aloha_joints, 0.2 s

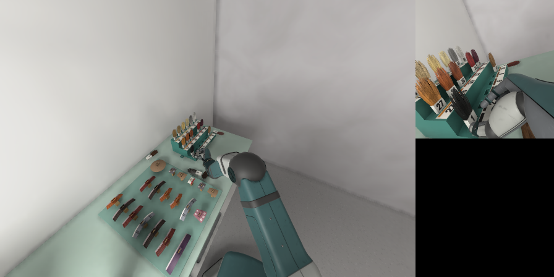R joints -48 56 95 -40 74, 520 568 46, 3 90 -43, 100 -4 0, 19, tips 15 23 125, 15 71 126, 7 44 73. Torso joints 478. Base. Head 28 42. Camera 14 212 727, 66 35 -67, 47 -88 0
[-0.839, 0.971, 1.653, -0.704, 1.294, 0.19, 0.015, 0.023, 0.125, 0.015, 0.071, 0.126, 0.007, 0.044, 0.073, 0.478, 0.000, 0.000, 0.000, 0.490, 0.732]

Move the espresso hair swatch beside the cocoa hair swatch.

[-0.832, 0.954, 1.687, -0.720, 1.295, 0.20, 0.016, 0.024, 0.125, 0.015, 0.070, 0.126, 0.007, 0.044, 0.075, 0.478, 0.000, 0.000, 0.000, 0.490, 0.732]
